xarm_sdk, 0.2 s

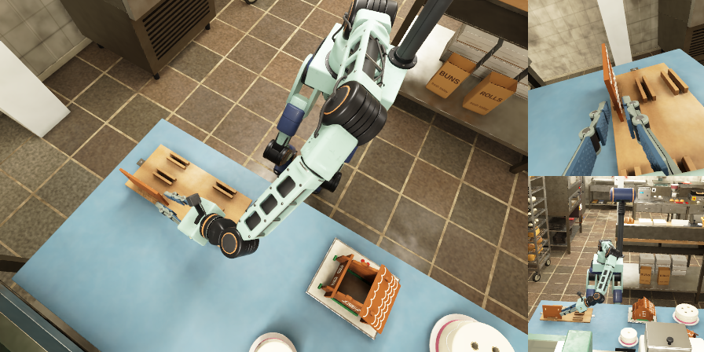R 638 -269 70, -5 -88 -47, -100 5 0, 24. Base. Camera 729 47 819, -36 -14 -92, -48 88 5
arm.set_servo_cartesian([637.7, -268.7, 69.5, -179.5, -61.8, -93.5])
arm.set_gripper_position(151)
base.move(0.0, 0.0, 0.0)

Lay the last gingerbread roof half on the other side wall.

arm.set_servo_cartesian([637.6, -275.9, 65.5, -179.4, -61.8, -93.5])
base.move(0.0, -0.1, 0.0)
